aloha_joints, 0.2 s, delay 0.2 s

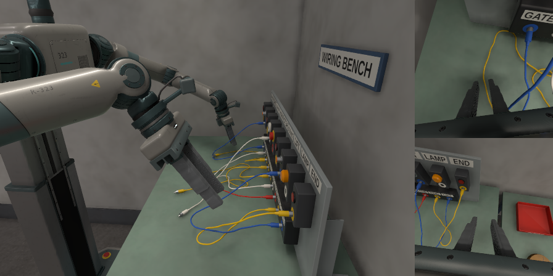R joints 72 71 -72 123 58 -72 54, 622 -390 320, 57 1 -82, 2 -100 0, 34. L joints 49 58 -69 94 52 -67 60, 632 456 60, 29 11 -95, 35 -94 0, 24. Torso joints 859. Base. Camera 667 -794 607, -13 91 -38, 99 12 -3
[0.852, 1.010, -1.202, 1.636, 0.906, -1.171, 1.048, 0.19, 1.264, 1.237, -1.258, 2.150, 1.018, -1.263, 0.938, 0.27, 0.859, 0.000, 0.000, 0.000]

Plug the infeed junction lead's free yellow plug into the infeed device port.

[0.854, 1.006, -1.202, 1.631, 0.906, -1.172, 1.046, 0.19, 1.264, 1.237, -1.258, 2.151, 1.018, -1.263, 0.938, 0.27, 0.859, 0.000, 0.000, 0.000]
